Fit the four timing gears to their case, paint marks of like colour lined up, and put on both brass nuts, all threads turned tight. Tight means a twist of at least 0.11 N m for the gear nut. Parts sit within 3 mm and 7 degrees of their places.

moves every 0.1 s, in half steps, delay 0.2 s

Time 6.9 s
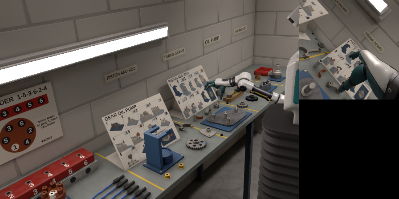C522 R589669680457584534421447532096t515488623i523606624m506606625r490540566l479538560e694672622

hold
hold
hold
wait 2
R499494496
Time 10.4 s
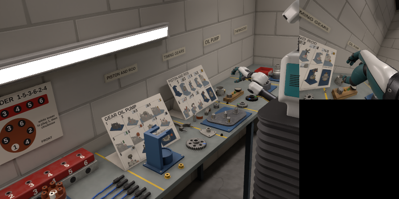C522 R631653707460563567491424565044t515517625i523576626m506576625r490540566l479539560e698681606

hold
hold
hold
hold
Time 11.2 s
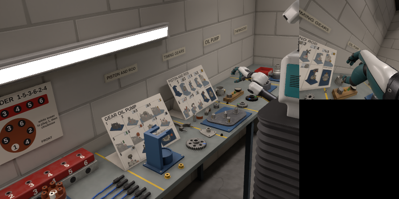C522 R631653706460562567491424565044t515517625i523576626m506576625r490540566l479539560e698681607

R552508555457530510500
R558510561453536509500
R561510563452540506500
R562512561453542505500
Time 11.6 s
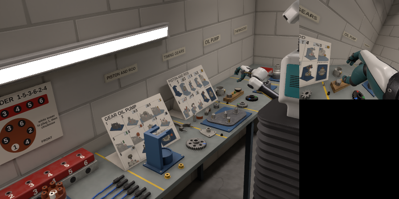C522 R641655716467576555509444582044t515517625i523576626m506576625r490540566l479539560e701677622

R562510561454544503500
R561510560457546500500
R561510563458548498500
R561512563460548495500
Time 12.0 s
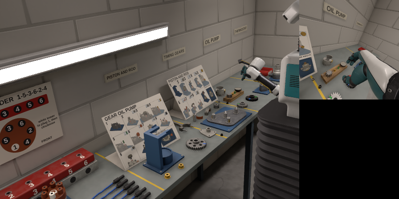C522 R654659728478591536537473589044t515517625i523576626m506576625r490540566l479539560e701668641

R561512563462548491500
R561514560462550489500
R560522550465550488500
R556534538468546486500
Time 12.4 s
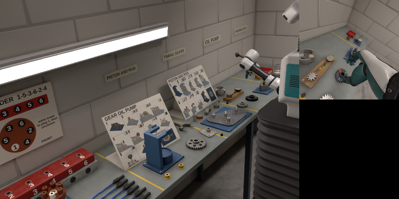C522 R667663741491599515565494576044t515517625i523576626m506576625r490540566l479539560e692657655

R538554504481530489500
R517566475493512493500
R506570470499502497500
R502564482
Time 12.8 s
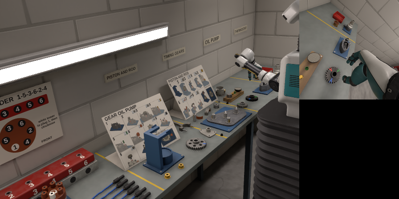C522 R676674743500600500580501559044t515517625i523576626m506576625r490540566l479539560e687653659

R500556493
R498548496
R498526499
hold
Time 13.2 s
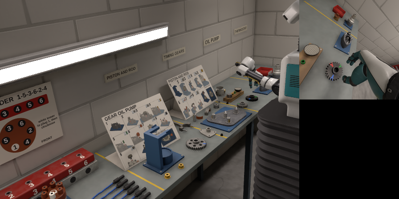C522 R676686741500600500580500559044t515517625i523576626m506576625r490540566l479539560e689657655

hold
hold
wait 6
R501516503
R499536509
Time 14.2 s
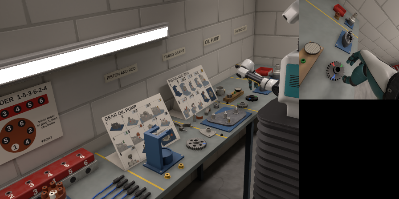C522 R676688741500600500580500560044t515517625i523576626m506576625r490540566l479539560e689658655

R498550511500502500500
R498550511
R499548509
R499542504
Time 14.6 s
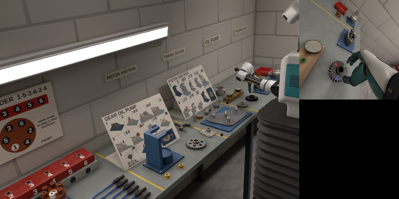C522 R676697744500600499581500559044t515517625i523576626m506576625r490540566l479539560e686657654

R500536500
R499528497
R499514497
hold
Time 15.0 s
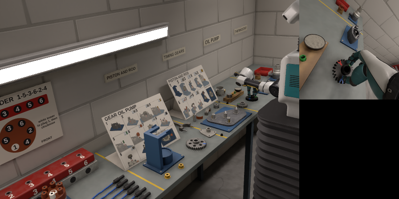C522 R676706745500600500581500559044t515517625i523576626m506576625r490540566l479539560e684658654

hold
Ri501500500
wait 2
Rt500506500i500494500m500495500
hold
Rm500495500
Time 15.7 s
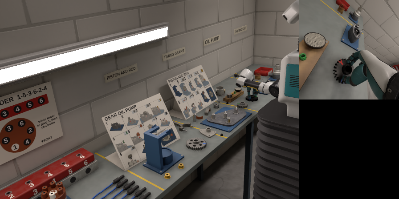C522 R676706745500600500581500559042t515518625i524576626m506575625r490540566l479539560e684658654

Rt500505500i500493500m500495500
Rt500505500i500494500m500495500
R501500496t500502500i500499500m500495500
Rt501513497i499492498m500495498r500500499l500500499
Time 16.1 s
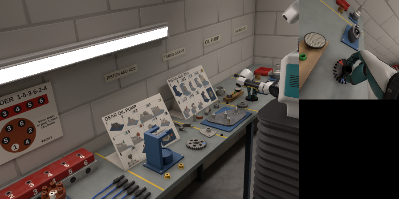C522 R676706745500600500581500559031t515523625i524570626m506569626r490540566l479539560e684658654

Rt503527491i498486495m500489495r500500497l500500497
Rt504537485i497480493m499484492l501500497
Rr500500497
Ri497479494m499483494r500500497l501501498
Rr500500497l500500498
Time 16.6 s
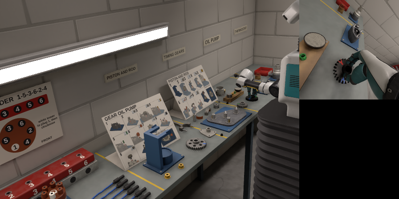C522 R675706745500600500581500559028t515526624i524569625m506568625r490540563l479539557e684658654

Rr500500497l500500498
Rm500483493r500500497l500500498
hold
R501494496r500501497l500501498
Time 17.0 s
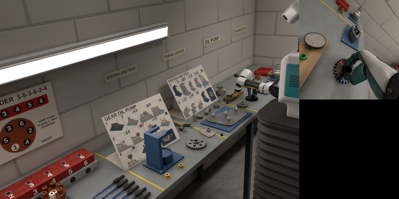C522 R675706745500600500581500559028t515525624i524569626m506567625r490540559l479540554e684658654

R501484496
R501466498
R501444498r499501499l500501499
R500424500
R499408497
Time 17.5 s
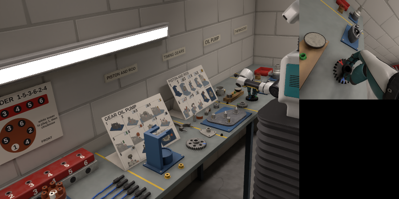C522 R676703745500600499581500559028t515525624i524569626m506568625r491541557l479541552e685658654

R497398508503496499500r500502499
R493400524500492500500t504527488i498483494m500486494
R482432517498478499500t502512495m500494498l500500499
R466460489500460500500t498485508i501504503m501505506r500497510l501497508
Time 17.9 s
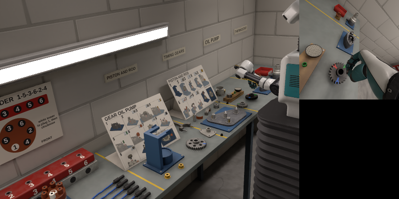C522 R675683747500600501579500561000t517550616i522556623m506553620r490543556l478542551e685653658

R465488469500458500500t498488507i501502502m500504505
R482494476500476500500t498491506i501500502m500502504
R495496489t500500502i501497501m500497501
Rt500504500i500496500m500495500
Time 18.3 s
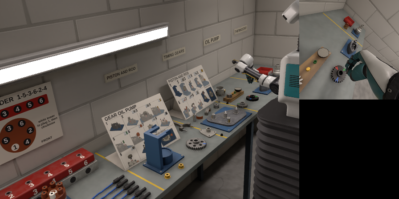C522 R670678745500600500564500577003t515539623i523558625m506557625r490540565l479539558e688656656

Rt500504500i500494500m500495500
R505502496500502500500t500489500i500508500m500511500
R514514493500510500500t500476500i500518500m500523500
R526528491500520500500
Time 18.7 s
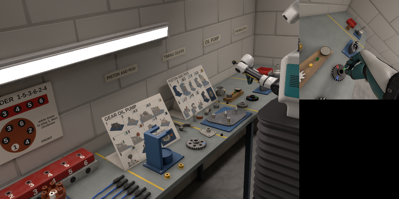C522 R670679745500600500563500577000t515540624i524555626m506554626r490540566l479539559e688656656

R534542489500528500500i500514500m500513500
R538546487500528500500
R532540488500524500500
R523528491500518500500
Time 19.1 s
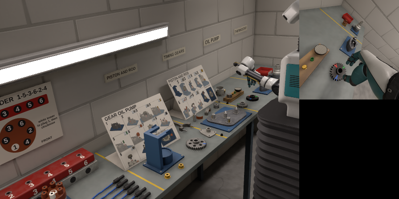C522 R675686743500600500574500568041t515519624i524574626m506576626r490540566l479539559e690657655

R512512493500510500500
hold
hold
hold
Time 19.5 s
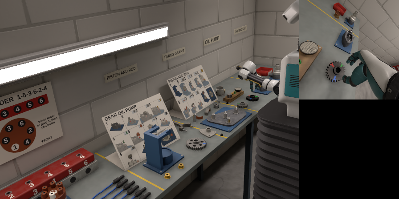C522 R679691742500600500581500559044t515518624i524576626m506576626r490540566l479539559e691658654

hold
R494518506
R488540514
R485552514
R489548509
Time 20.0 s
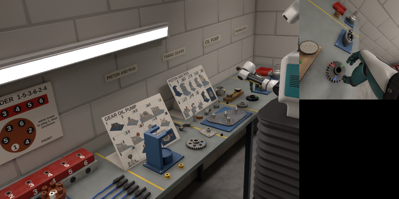C522 R678696744500600499581500559044t515517624i524576626m506577626r490540566l479539559e688658654

R496544502
R501534498
R501518496
R499504497502500501500
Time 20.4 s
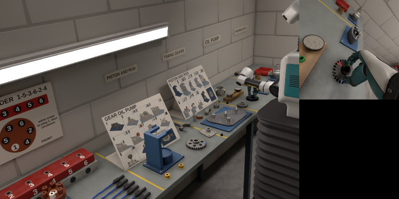C522 R677705746500600500581500559044t515518624i524576626m506577626r490540566l479539559e685657654

hold
Ri500500499
hold
hold
hold
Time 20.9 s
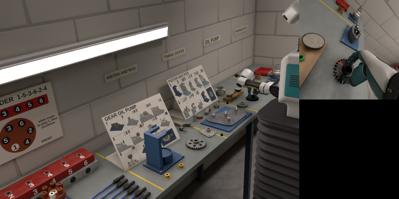C522 R677706746500600500581500559043t515517624i524576625m506576625r490540566l479539559e685658654

Rt500505500i500496500m500495500
hold
Rm500495500
Rt500504500i500496500m500495500
Rt500504500m500495500
Rt500504500i500497501m500501500
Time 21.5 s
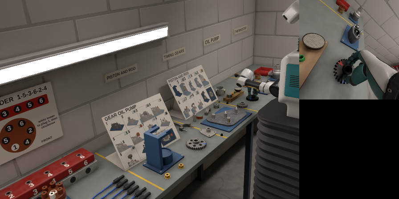C522 R676706746500600500581500559036t515521624i524572625m506571625r490540566l479539559e685658654

Rt500499500i500497501m500501500
Rt500501500i499500500m500499500
Rt501515497i499494498m500492498r500500499l500501499
Rt503528491i498487496m499486495r500500497l500500498
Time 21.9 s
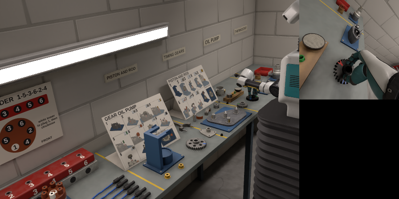C522 R677706746500600500581500559034t515521625i524569626m506571625r490540566l479539559e685658654

Rt504537486i498482495m499482493l501500497
Ri498483495r500500497l501501497
R501498496i498482494m500482493r500500497l501501497
Rr500500497
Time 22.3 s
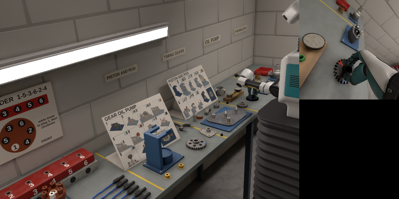C522 R676706746500600500581500559028t514525624i524569625m506568625r490540563l479539557e685658654

Rr500500497l500500498
R501496496
R501488496r500501497l500500498
R501474496t504532488i498484495m499484493l500501498
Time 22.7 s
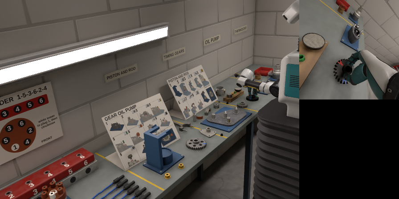C522 R677706746500600500581500559028t514525624i524568625m507568625r490540559l479540554e685658654

R499454497t503526491i498486496m499486495
R500432500t504530489i498485495m499485494r500501499l500501499
R500410500t504534487i497483495m499483493l500501499
R499398504t505535486i497482494m499482492r500501499
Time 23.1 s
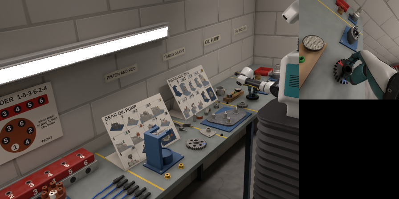C522 R676700746500600500581500559028t514525624i524568625m507568625r490541557l478541552e686657654

R493396514500492500500r499501499
R482410519500480500500r499501499
R468436498500462500500t504535486
R456468465500448500500
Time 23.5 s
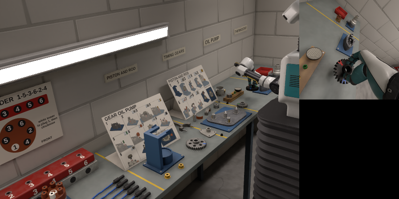C522 R675682748500600500577500564028t515525624i523569625m506568625r490542556l478542551e686653659

R448490441500440500500
R447494435502438501500
R447496433500436500500
R446498434500438500500
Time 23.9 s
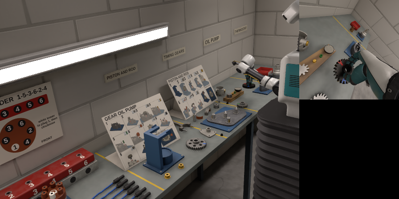C522 R664679738500600500541500591028t515525624i523569625m506568625r490542556l478542551e692660652

R446498434500438500500
R446500434499438502500
R447498435499438502500
R447498435499438502500
